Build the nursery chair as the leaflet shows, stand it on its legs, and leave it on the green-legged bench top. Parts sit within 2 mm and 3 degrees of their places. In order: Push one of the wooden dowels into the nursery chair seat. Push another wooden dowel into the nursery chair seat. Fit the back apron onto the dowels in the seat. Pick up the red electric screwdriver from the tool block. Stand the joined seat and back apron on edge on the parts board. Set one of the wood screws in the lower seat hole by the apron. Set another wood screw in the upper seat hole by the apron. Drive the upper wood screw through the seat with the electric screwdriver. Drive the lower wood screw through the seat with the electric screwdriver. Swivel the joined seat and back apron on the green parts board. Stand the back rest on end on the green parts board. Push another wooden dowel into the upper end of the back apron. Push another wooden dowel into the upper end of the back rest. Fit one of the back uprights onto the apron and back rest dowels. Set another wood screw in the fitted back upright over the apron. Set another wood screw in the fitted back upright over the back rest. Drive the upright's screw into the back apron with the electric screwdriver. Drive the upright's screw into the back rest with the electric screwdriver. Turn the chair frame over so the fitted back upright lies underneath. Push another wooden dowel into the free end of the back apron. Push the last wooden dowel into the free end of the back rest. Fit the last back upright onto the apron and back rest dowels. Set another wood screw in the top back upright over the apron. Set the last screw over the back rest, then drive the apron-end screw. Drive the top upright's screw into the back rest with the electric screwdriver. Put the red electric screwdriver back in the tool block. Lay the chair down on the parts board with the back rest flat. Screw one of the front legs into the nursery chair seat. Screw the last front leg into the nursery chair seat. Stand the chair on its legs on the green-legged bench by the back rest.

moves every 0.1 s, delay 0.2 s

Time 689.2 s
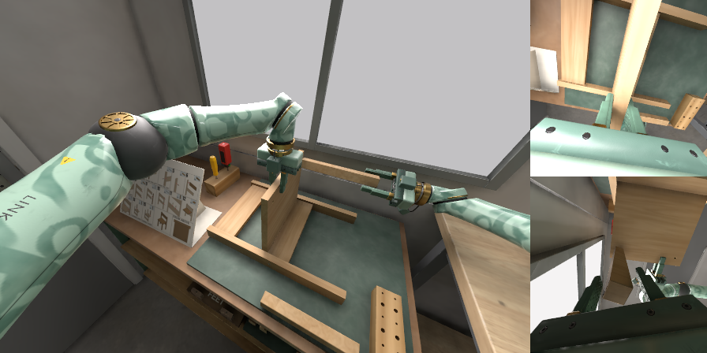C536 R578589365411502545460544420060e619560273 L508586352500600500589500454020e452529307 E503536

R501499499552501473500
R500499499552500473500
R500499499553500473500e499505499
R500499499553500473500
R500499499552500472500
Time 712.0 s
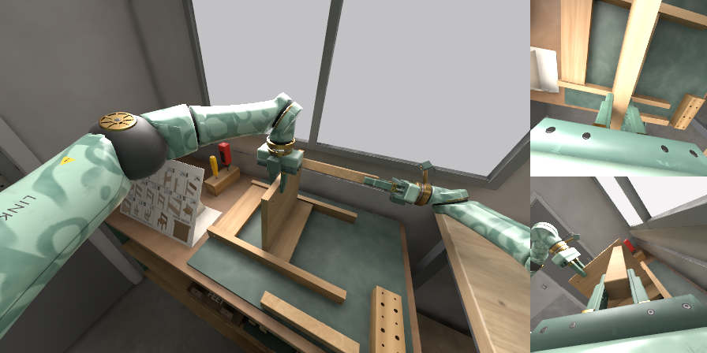C536 R578588365411501546542543580032e618568271 L508586352500600500589500454020e452529307 E503536

R500500499479500511490
R500500499460500521500
R501500500449500526500
R501500500447500527500
R501500500447500527500e502490502
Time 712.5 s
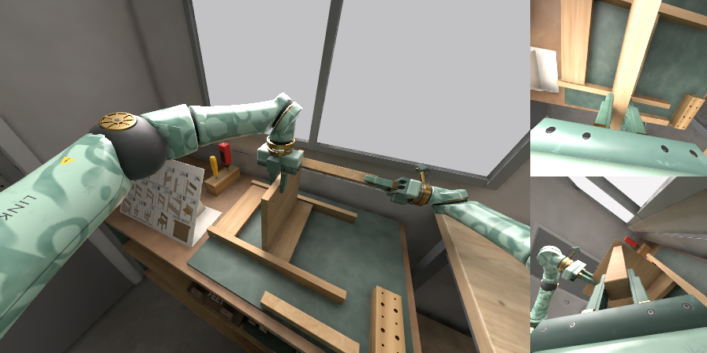C536 R578588365411501546530576557032e618567271 L508586352500600500589500454020e452529307 E503536

R501500500448500527500
R501500500448500527500
R501500500447500527500
R501501499447500527500
R501501499448500527500
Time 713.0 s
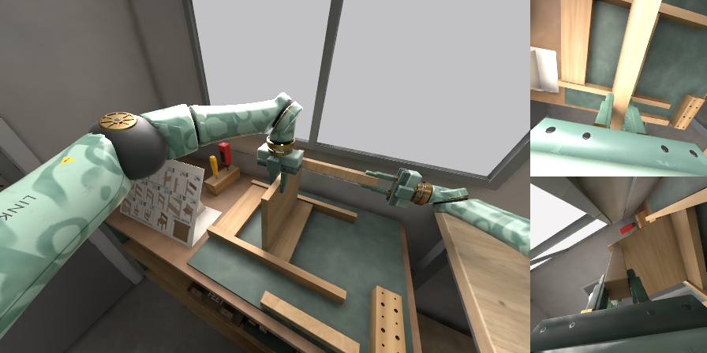C536 R578588365411501545484593467032e619563272 L508586352500600500589500454020e452529307 E503536

R501501499448500527500e500491504
R500501500447499527500
R500501499447499527500
R500501499448500527500
R500501499448499527500
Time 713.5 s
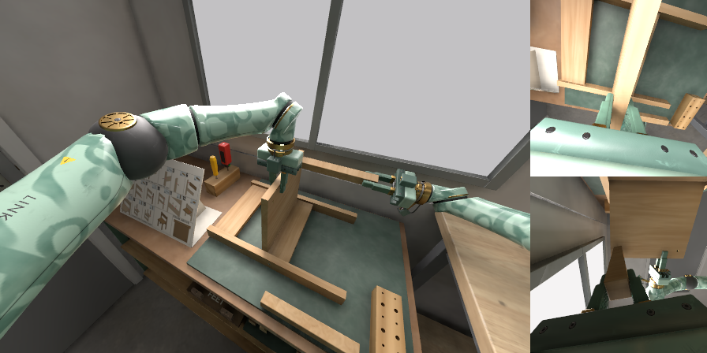C536 R578588365411501545456512411032e619559274 L508586352500600500589500454020e452529307 E503536

R500501499447499528500
R500501498447499528500
R500500498448499527500e498491505
R500500498448499528500
R500500498448499528500
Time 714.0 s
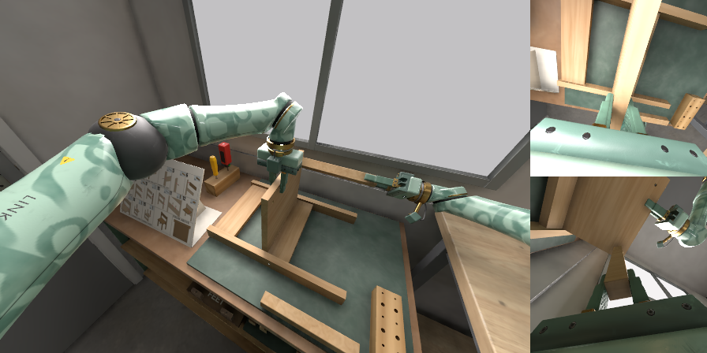C536 R578588365411501545473419448032e618557275 L508586352500600500589500454020e452529307 E503536

R500500498448499528500
R500499498451500526528
R500499498469500517500
R500499499488500507500
hold
